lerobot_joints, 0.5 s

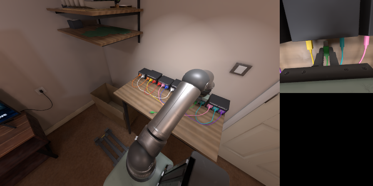R joints 98 48 -5 79 8 44 -16, -81 -646 45, 0 -18 -98, -100 1 0, 14. Torso joints 529. Base. Camera -17 86 684, 44 -56 -70, -79 -61 0
{"j1.pos": 98.0, "j2.pos": 47.7, "j3.pos": -5.2, "j4.pos": 78.8, "j5.pos": 8.4, "j6.pos": 44.0, "j7.pos": -16.0, "grip.pos": 13, "t1.pos": 529.0, "forward.pos": 0.0, "left.pos": 0.0, "turn_left.pos": 0.0}

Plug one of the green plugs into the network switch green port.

{"j1.pos": 97.9, "j2.pos": 48.3, "j3.pos": -5.3, "j4.pos": 78.0, "j5.pos": 8.5, "j6.pos": 43.9, "j7.pos": -15.7, "grip.pos": 0, "t1.pos": 529.0, "forward.pos": 0.1, "left.pos": 0.0, "turn_left.pos": 0.0}
